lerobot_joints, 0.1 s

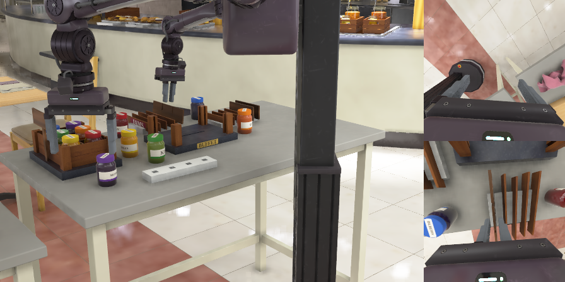R joints 34 68 -40 42 -72 -1 101, 400 -642 103, 10 9 -99, 73 67 13, 18. L joints 120 80 -130 107 -79 2 -156, 401 421 244, 0 0 -100, 100 -2 0, 110. Torso joints 901. Base. Camera 45 1484 586, 8 -95 -29, -100 -8 -2
{"right_j1.pos": 33.6, "right_j2.pos": 68.5, "right_j3.pos": -40.1, "right_j4.pos": 41.9, "right_j5.pos": -71.7, "right_j6.pos": -0.9, "right_j7.pos": 101.4, "right_grip.pos": 16, "left_j1.pos": 120.2, "left_j2.pos": 80.4, "left_j3.pos": -129.9, "left_j4.pos": 106.8, "left_j5.pos": -78.9, "left_j6.pos": 1.7, "left_j7.pos": -156.2, "left_grip.pos": 100, "t1.pos": 900.6, "forward.pos": 0.0, "left.pos": 0.0, "turn_left.pos": 0.0}

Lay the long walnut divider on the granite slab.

{"right_j1.pos": 33.7, "right_j2.pos": 67.8, "right_j3.pos": -40.4, "right_j4.pos": 41.1, "right_j5.pos": -71.3, "right_j6.pos": -0.9, "right_j7.pos": 100.9, "right_grip.pos": 16, "left_j1.pos": 120.2, "left_j2.pos": 80.3, "left_j3.pos": -129.9, "left_j4.pos": 106.8, "left_j5.pos": -78.9, "left_j6.pos": 1.8, "left_j7.pos": -156.2, "left_grip.pos": 100, "t1.pos": 900.5, "forward.pos": 0.0, "left.pos": -0.1, "turn_left.pos": 0.0}
